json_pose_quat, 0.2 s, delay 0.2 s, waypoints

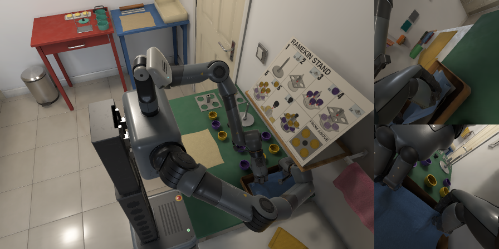R 636 -180 53, 25 -6 -97, 11 99 -3, 0, tips 18 43 121, 25 59 124, 6 57 124, -13 57 121. L 488 -163 47, 13 -8 -99, 12 99 -6, 0, tips 16 -46 120, 24 -55 124, 6 -56 123, -13 -55 121. Base. Camera 5 -607 1148, 18 62 -77, 95 -30 -1
{"right": {"position": [0.636, -0.180, 0.053], "rotation": [0.129, 0.055, 0.990, -0.021], "gripper": 0.000, "thumb": [0.018, 0.043, 0.121], "index": [0.025, 0.059, 0.124], "middle": [0.006, 0.057, 0.124], "ring": [-0.013, 0.057, 0.121]}, "left": {"position": [0.488, -0.163, 0.047], "rotation": [0.067, 0.060, 0.995, -0.036], "gripper": 0.000, "thumb": [0.016, -0.046, 0.120], "index": [0.024, -0.055, 0.124], "middle": [0.006, -0.056, 0.123], "ring": [-0.013, -0.055, 0.121]}, "base": [0.000, 0.000, 0.000]}

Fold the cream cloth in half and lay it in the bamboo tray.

{"right": {"position": [0.636, -0.176, 0.053], "rotation": [0.129, 0.050, 0.990, -0.021], "gripper": 0.030, "thumb": [0.017, 0.021, 0.124], "index": [0.026, 0.072, 0.124], "middle": [0.006, 0.072, 0.125], "ring": [-0.015, 0.071, 0.121]}, "left": {"position": [0.487, -0.161, 0.048], "rotation": [0.067, 0.056, 0.996, -0.036], "gripper": 0.028, "thumb": [0.017, -0.022, 0.123], "index": [0.026, -0.071, 0.124], "middle": [0.006, -0.071, 0.124], "ring": [-0.015, -0.070, 0.121]}, "base": [0.000, 0.000, 0.001]}
